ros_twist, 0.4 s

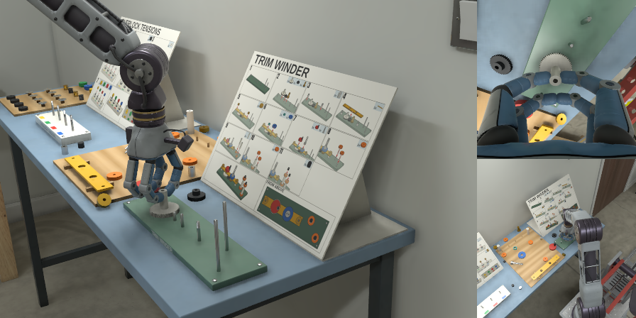R 13 -441 859, 2 1 -100, -50 87 0, 10, tips 18 -14 130, 18 12 131, -18 6 128, -18 -6 128. Base. Camera -1006 -37 1335, 81 -47 -35, -51 -86 -4

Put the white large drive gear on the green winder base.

twist: {linear: {x: 0.000, y: 0.000, z: -0.002}, angular: {x: 0.01, y: -0.01, z: 0.02}}
gripper: {position: 0.012}
thumb: {thumb_x: 0.000, thumb_y: -0.017, thumb_z: 0.008}
index: {index_x: 0.000, index_y: 0.028, index_z: 0.013}
middle: {middle_x: 0.000, middle_y: 0.012, middle_z: 0.006}
ring: {ring_x: 0.000, ring_y: -0.014, ring_z: 0.006}
cmd_vel: {linear: {x: 0.000, y: 0.000}, angular: {z: 0.000}}
